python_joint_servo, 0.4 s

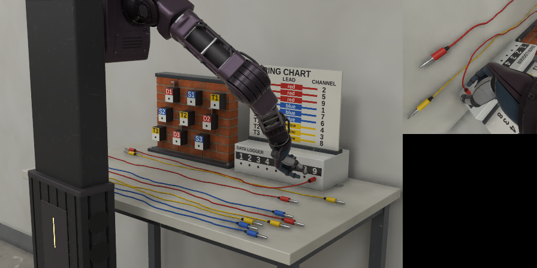R joints 20 53 -56 84 25 -29 -55, 472 -332 68, 61 -54 -58, 18 81 -56, 12, tips 12 22 104, 13 56 105, 6 37 62, -8 34 56, -18 33 50. Torso joints 873. Base. Camera -913 -1335 561, 68 70 -22, 72 -70 0
arm.servo_j([0.347, 0.934, -0.986, 1.474, 0.437, -0.506, -0.956])
arm.gripper.move(0.012)
arm.move_thumb(0.012, 0.022, 0.104)
arm.move_index(0.013, 0.056, 0.105)
arm.move_middle(0.006, 0.037, 0.062)
arm.move_ring(-0.008, 0.034, 0.056)
arm.move_little(-0.018, 0.033, 0.050)
torso.move(0.873)
base.move(0.000, 0.000, 0.000)

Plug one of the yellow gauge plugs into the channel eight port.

arm.servo_j([0.090, 0.841, -0.590, 1.503, 0.125, -0.562, -0.500])
arm.move_thumb(0.013, 0.023, 0.104)
arm.move_middle(0.005, 0.037, 0.062)
arm.move_little(-0.018, 0.033, 0.049)
